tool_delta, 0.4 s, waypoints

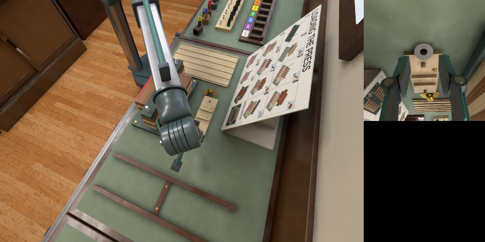R 19 532 213, 15 91 37, -92 0 39, 36. Base. Camera 580, -4 89 45, 100 4 0

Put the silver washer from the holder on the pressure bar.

R501500533501498501500 B500500500
